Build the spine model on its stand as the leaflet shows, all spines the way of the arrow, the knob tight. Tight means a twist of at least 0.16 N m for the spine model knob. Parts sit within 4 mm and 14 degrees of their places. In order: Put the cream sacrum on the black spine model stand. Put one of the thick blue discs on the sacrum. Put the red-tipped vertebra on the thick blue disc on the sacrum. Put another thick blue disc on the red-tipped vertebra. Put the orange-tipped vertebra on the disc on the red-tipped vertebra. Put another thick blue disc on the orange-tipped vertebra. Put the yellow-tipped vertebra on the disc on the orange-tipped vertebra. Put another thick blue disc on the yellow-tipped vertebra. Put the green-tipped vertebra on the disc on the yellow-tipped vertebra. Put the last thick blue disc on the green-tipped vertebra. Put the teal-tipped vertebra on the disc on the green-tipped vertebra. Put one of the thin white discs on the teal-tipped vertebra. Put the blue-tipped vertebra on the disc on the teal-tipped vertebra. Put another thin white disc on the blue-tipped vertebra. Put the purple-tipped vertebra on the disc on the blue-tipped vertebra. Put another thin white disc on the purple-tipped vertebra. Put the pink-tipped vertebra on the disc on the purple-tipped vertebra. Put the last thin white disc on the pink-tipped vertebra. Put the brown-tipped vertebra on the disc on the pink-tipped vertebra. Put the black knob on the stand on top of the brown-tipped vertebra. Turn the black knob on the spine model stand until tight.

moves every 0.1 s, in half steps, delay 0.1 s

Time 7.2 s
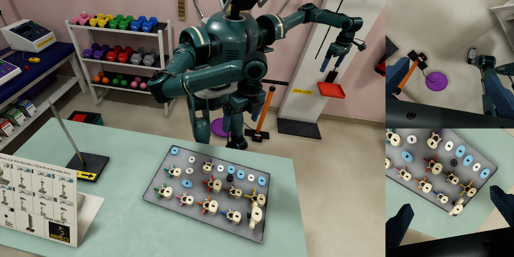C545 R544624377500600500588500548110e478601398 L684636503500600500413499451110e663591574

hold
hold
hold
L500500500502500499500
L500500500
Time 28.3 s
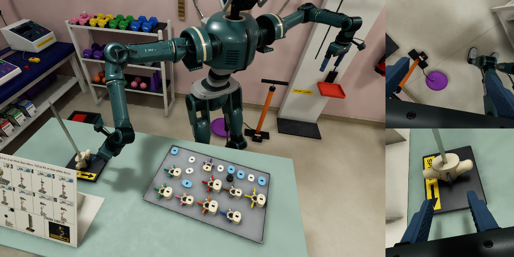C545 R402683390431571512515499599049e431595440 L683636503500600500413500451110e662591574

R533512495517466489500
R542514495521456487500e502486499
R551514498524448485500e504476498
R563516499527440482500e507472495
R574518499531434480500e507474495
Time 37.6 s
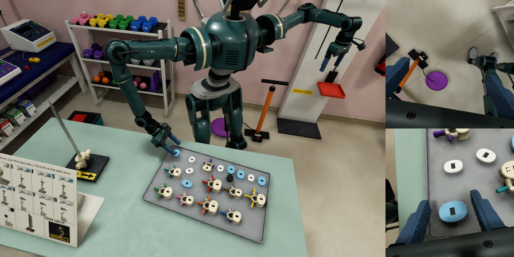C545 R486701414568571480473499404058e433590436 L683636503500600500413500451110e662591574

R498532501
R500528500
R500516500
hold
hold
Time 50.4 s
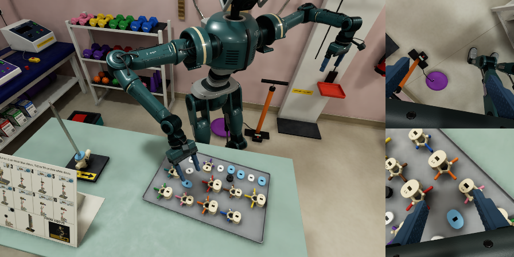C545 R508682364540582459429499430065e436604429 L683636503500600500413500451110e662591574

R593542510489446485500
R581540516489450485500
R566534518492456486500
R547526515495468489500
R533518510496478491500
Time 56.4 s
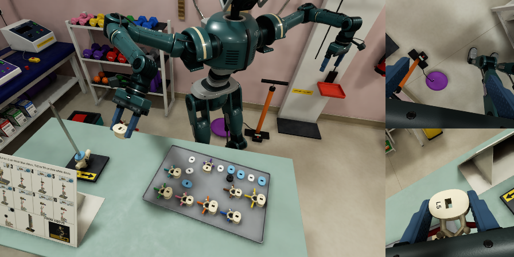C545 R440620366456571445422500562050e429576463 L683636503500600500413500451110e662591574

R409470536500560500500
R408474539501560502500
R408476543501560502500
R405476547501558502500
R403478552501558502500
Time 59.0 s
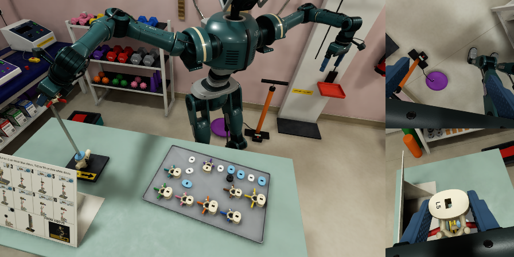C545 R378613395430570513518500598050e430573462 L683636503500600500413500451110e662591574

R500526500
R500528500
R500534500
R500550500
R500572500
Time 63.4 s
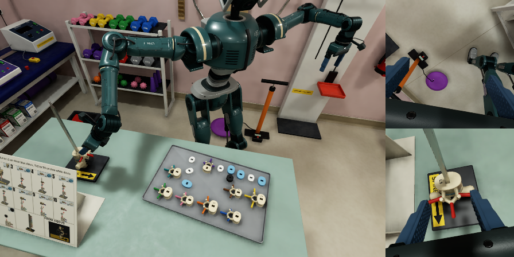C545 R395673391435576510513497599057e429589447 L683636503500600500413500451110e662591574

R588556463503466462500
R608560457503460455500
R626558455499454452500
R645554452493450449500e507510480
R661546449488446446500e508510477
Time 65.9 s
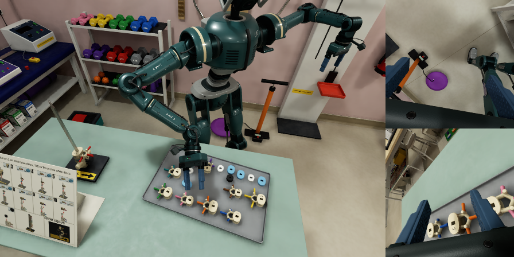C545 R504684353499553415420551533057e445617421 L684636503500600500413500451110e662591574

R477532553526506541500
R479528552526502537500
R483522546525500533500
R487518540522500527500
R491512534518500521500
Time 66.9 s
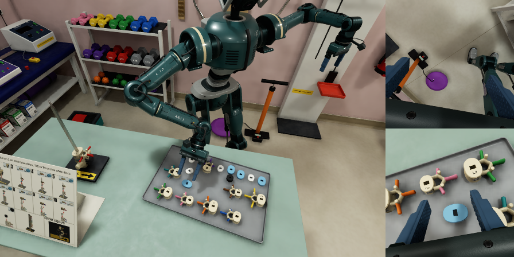C545 R497693370469570436410500543057e448622418 L683636503500600500413500451110e662591574

R500500500
R500502500500500500504
R500512500500502500500
R500526500500506500500
R502536499501508502500
R502540499501506502500
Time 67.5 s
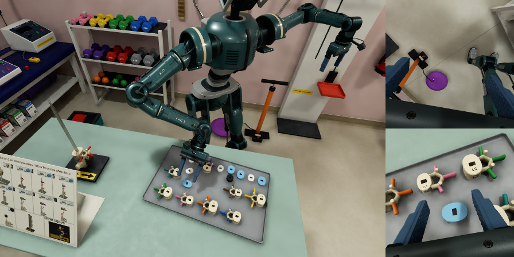C545 R497698370467570437411500546061e450625417 L683636503500600500413500451110e662591574

R500540500500504500500
R498538501
R500532500
R501530502
R500518500
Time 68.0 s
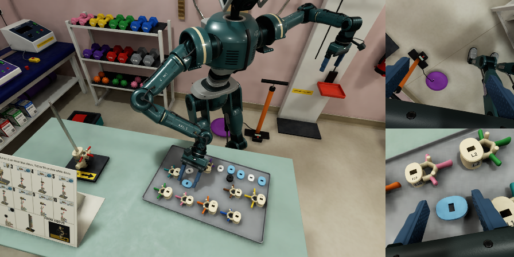C545 R497707370465570437412500548061e454630417 L683636503500600500413500451110e662591574

R500508500
hold
R501500502502500499495
hold
R500500500500500500495
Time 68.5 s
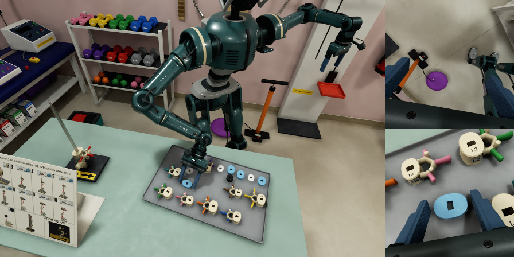C545 R497708371466571438412499548056e454631417 L684636503500600500413500451110e662591574

R501500497500500500495
R500500500500500500495
R500500500500500500495
R500500500500500500495
hold
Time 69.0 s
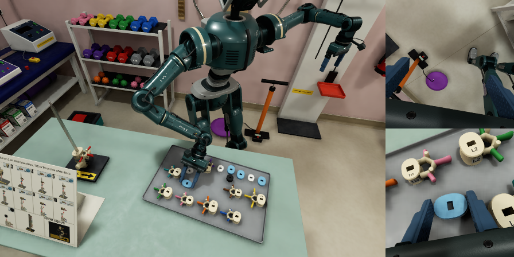C545 R497708370466570438412499548047e454631417 L683636503500600500413500451110e662591574

R500498500
R500486500500500500495
R499468498
R499452498
R500444500
R500448500
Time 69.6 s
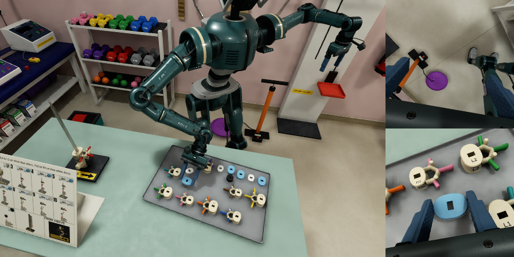C545 R498700370466571438412500548047e451626417 L683636503500600500413500451110e662591574

R500456500
R500474500
hold
R500498500
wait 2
R495500498
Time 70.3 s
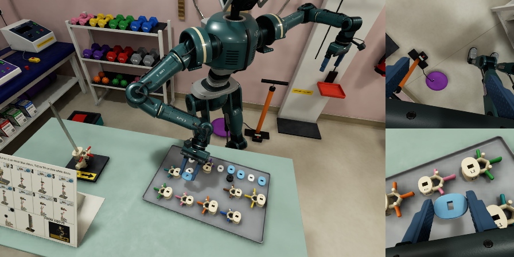C545 R498693370466570438412499548047e449624418 L683636503500600500413500451110e662591574

R482496493500504500500
R459490485500512500500
R432480477500518500500
R405472471500524500500
R382460467500530500500
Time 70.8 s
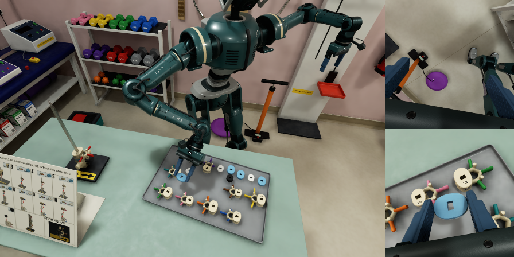C545 R487690367460571441417500556047e444617421 L684636503500600500413500451110e662591574

R362446472500536500500
R343430478498542501500
R330414487498548501500
R316394502501554502500
R311372519501560502500
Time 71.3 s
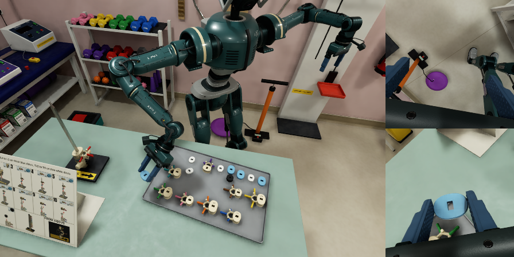C545 R447673362441570459443500582047e433598435 L683636503500600500413500451110e662591574

R308352540500562500500
R317338565500564500500
R332326586500562500500
R365332596501556502500
R398352593501546502500e503448553
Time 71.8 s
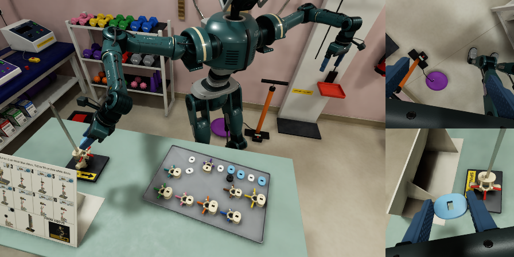C545 R400631378429571497496501600047e429580455 L683636503500600500413500451110e662591574

R432386576501532502500e508452540
R460420554501520502500e509464527
R478454531501512502500e506480515
R492482512
R496496502
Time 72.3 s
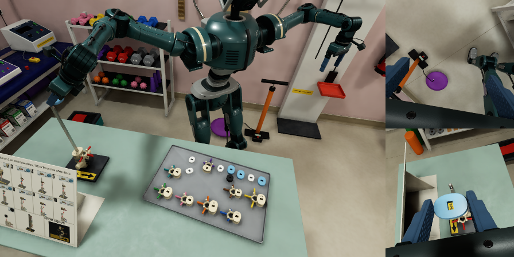C545 R387608394430570513518501598047e430572461 L684636503500600500413500451110e662591574

hold
R500500500
hold
R486500502
R467502505
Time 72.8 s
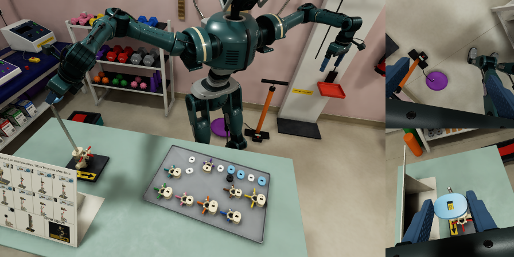C545 R387608394430570513518500598047e430572461 L684636503500600500413500451110e662591574

R457504507
R460506508500498500500
R474508505
R490510502
R500514500
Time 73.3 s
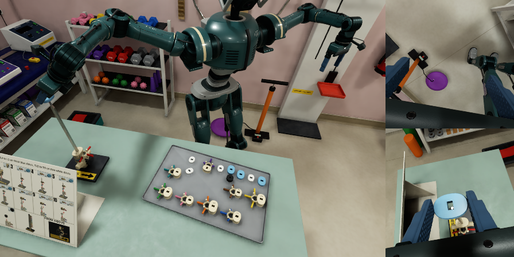C545 R378610395430570512518500598047e430573462 L683636503500600500413500451110e662591574

R502516499
R500520500
R500524500
R500528500
R502528499
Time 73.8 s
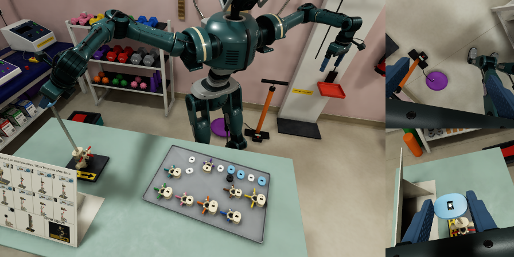C545 R378616395430570512518500598047e429574462 L683636503500600500413500451110e662591574

R500532500
R500540500
R500560500
R500584500
R500598500
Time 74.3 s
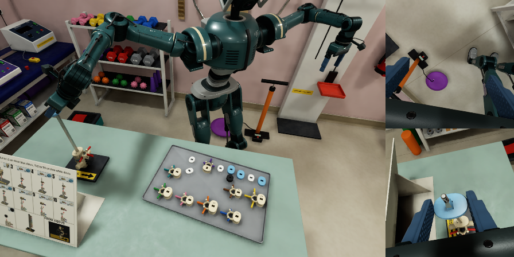C545 R378630395430570513518500598047e429577461 L684636503500600500413500451110e662591574

R500604500
R500604500
R500604500
R500602500
R500604500
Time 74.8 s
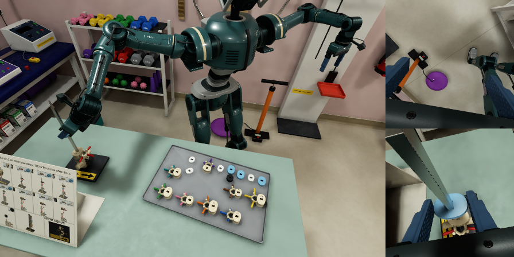C545 R378657395430570512518500598047e428584453 L684636503500600500413500451110e662591574

R500600500499500498500
R500592500
R501570502
R501548502
R500524500
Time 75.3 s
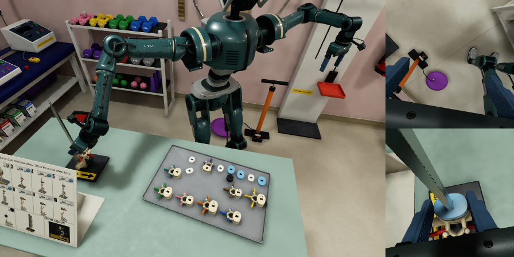C545 R378677395430570512518500598047e429590445 L683636503500600500413500451110e662591574

hold
hold
hold
R500502500500500500514
hold
hold
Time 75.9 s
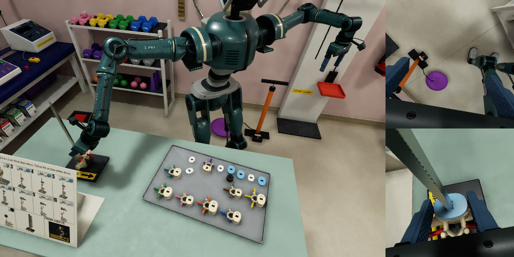C545 R378679395430570512518500598058e429592444 L684636503500600500413500451110e662591574

hold
R504492500e497500508
R517478499e494494518
R528458499500502500500
R542440497
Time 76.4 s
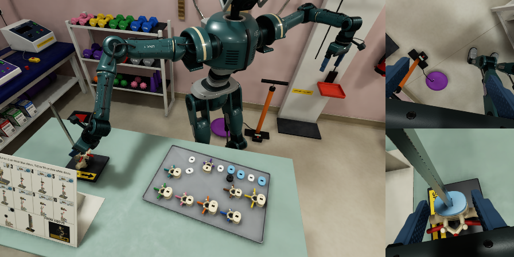C545 R381675395430570513518500598061e429590447 L683636503500600500413500451110e662591574

R547434498
R539444499501502502500
R525462498
R511484500
hold
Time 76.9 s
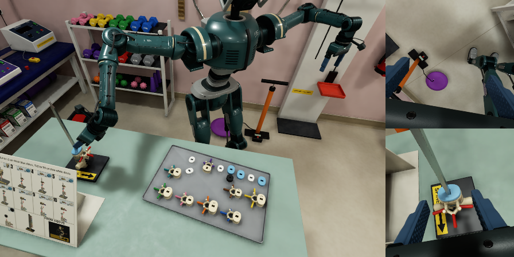C545 R389663394430570514519500598061e428586451 L684636503500600500413500451110e662591574

R500500500
hold
R501500497
R502504488497496499500
R504510472496488500500
R510518448492476501500
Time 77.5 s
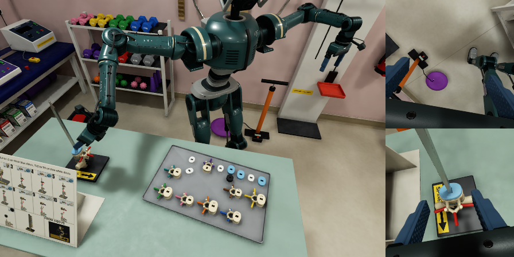C545 R390663392429570510516502599061e428586451 L683636503500600500413500451110e662591574

R519524422488466503500e502522480
R533528399484456503500e502528480
R551530379483444501500e505530472
R574532362480432500500e509532464
R604532352480424500500e511536460
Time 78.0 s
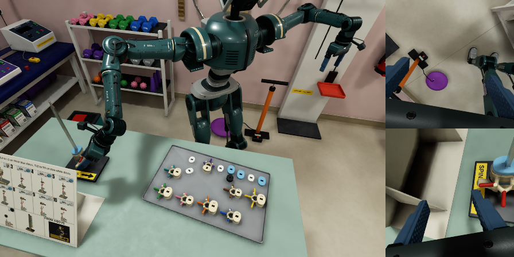C545 R400671364433568470472515595061e429594443 L683636503500600500413500451110e662591574

R638530350480414500500e514538457
R671526354480406500500
R694522372481402501500
R716520393484396504500
R724518423488394507500
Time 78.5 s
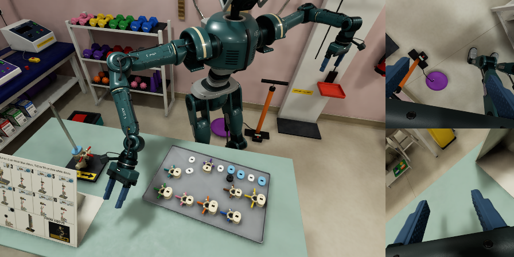C545 R439677331474559424416525549061e434602433 L683636503500600500413500451110e662591574

R729518455489392511500
R721522489493394514500e536524452
R707524517494398518500
R687524536497402519500
R659534557500408522500
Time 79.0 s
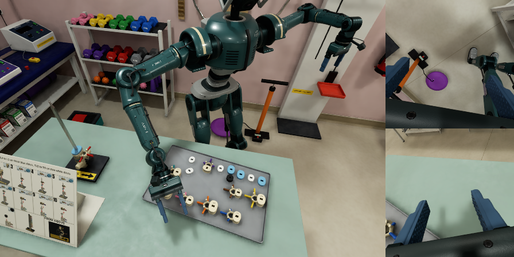C545 R499684326546557432413512452061e445611418 L684636503500600500413500451110e662591574

R629532563500418522500
R599532564501430519500e534514473
R572530556501442519500e528514479
R549526549503454516500e525508481
R533518536501466513500
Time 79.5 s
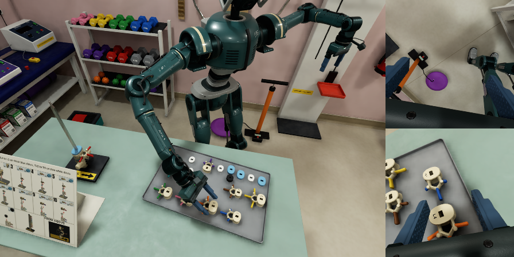C545 R524692340566568467455501411061e454613411 L683636503500600500413500451110e662591574

R518510523501478508500
R507506510
hold
R500500500500500500500
hold
hold
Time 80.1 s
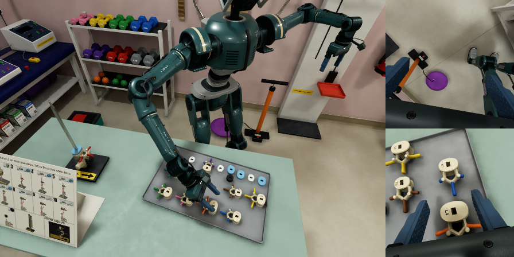C545 R526694344566571474464500407061e456613409 L683636503500600500413500451110e662591574

R502510499
R502524499500498500500
R500536500
R498540501
R500538500
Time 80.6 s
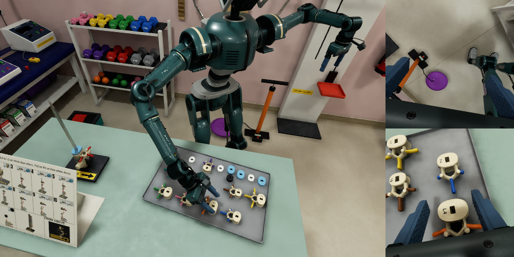C545 R526700344566571475465500406061e458617409 L683636503500600500413500451110e662591574

R499534498
R500532500
R500530500
R500520500
hold
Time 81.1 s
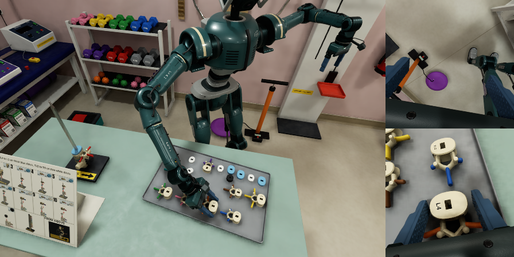C545 R527708343566571475465500406061e461623408 L683636503500600500413500451110e662591574

R498502501
R498500501500500500493
R500500500
R500500500500500500493
hold
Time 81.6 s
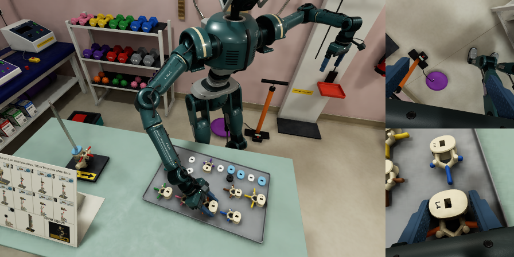C545 R526708343566571475465500406050e461623408 L683636503500600500413500451110e662591574

R500500500500500500493
hold
R500500500500500500493
R500490500500500500504
R500474500
R499454498
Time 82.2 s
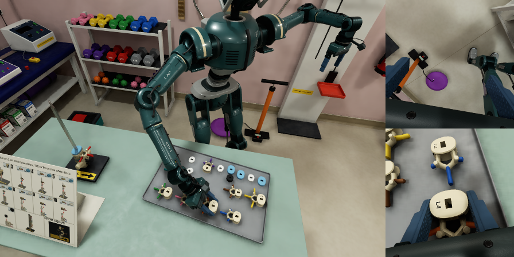C545 R526706343566571475465500406049e460621408 L683636503500600500413500451110e662591574

R502442499
R500444500
R500454500
R500470500
hold
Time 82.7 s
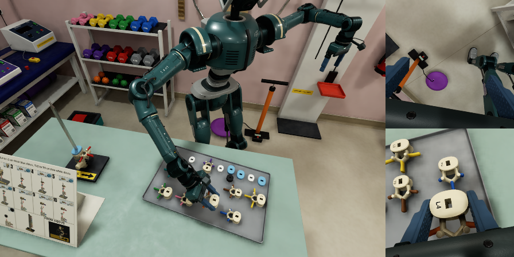C545 R526694343566571475465500406049e455614410 L683636503500600500413500451110e662591574

hold
R498498501
R487490501498502496500
R472482501498508494500
R447470503496514491500
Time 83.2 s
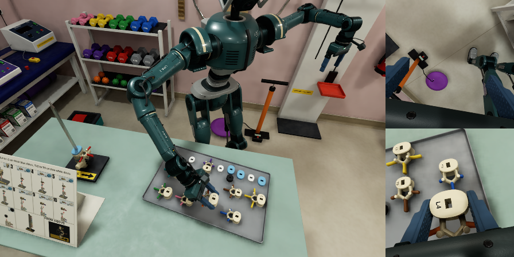C545 R523692344567569473463500407049e453613412 L684636503500600500413500451110e662591574

R427458503495518487500
R410450503491522484500
R406444505490524482500
R405440506491528484500
R405436506491530484500
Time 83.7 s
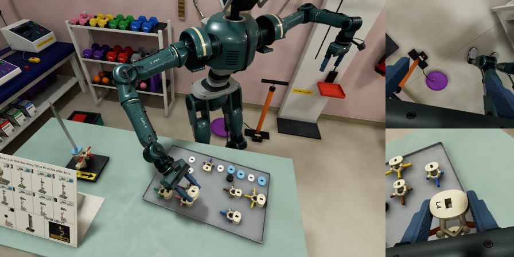C545 R501678345568558454444499417049e437606427 L683636503500600500413500451110e662591574

R405432507490532487500
R406430509489534489500
R409428510490536491500
R410424512492538491500
R413422515493542494500
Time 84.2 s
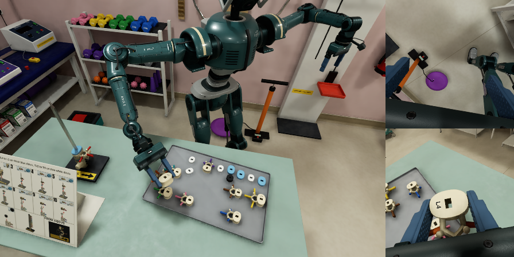C545 R476659348554546430421499439049e428595448 L683636503500600500413500451110e662591574

R416420518494546496500
R422416520497550497500
R424416521500552500500
R430418525503554501500
R436420527504556500500
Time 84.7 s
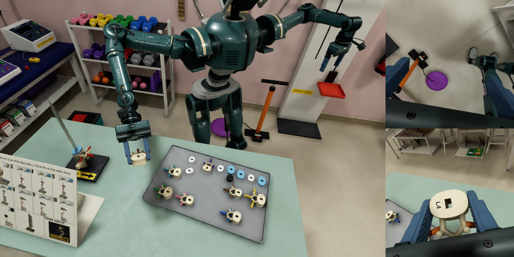C545 R456638354517544412402499480049e426583468 L683636503500600500413500451110e662591574

R441426529506558500500
R445432530511556500500e531416517
R449440533513556499500
R451444534513556499500
R453450533512556497500
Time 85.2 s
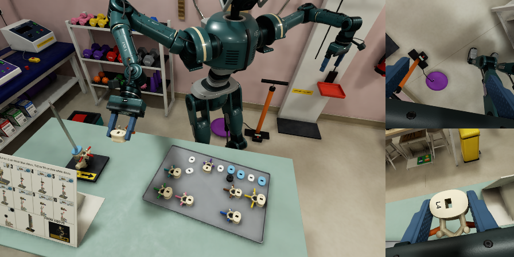C545 R442620363473552419405500531049e434563473 L684636503500600500413500451110e662591574

R453454533511556495500e519468494
R449460534510556493500e500500494
R448466535511554491500e489518489
R441472536511556491500e495510483
R438476537509556492500e504496479
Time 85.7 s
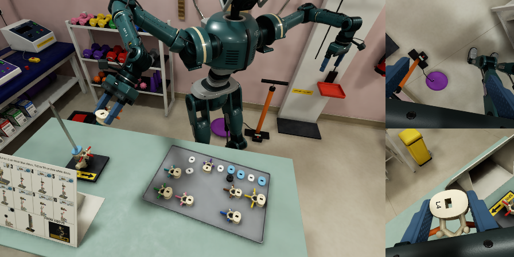C545 R429610372443562447432500573049e436561471 L683636503500600500413500451110e662591574

R435482536508556492500
R431484536505556491500
R422490535503558492500
R415494534502558495500
R407502533500556496500
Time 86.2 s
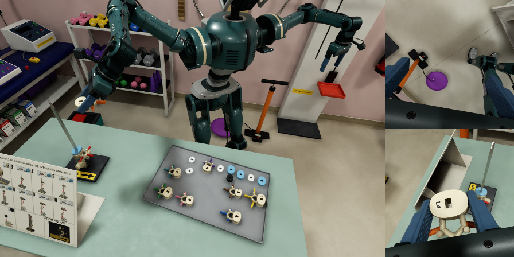C545 R409606382429569483477500597049e437558465 L684636503500600500413500451110e662591574

R405506532501552497500
R413506526501544497500
R431506521500536500500
R452502514498526501500
R469502509501516502500
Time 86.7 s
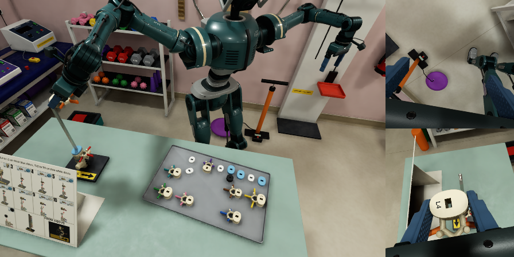C545 R390608388430570510515501599049e437561457 L683636503500600500413500451110e662591574

R484500504
hold
hold
R500500500
R496500502
R484500509
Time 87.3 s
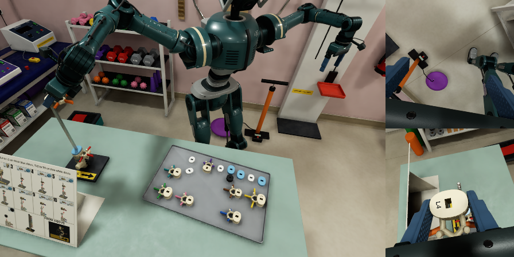C545 R388608389430570512517500598049e437562456 L684636503500600500413500451110e662591574

R473500518
R463500525
R461502525
R471506519500502500500
R483508511
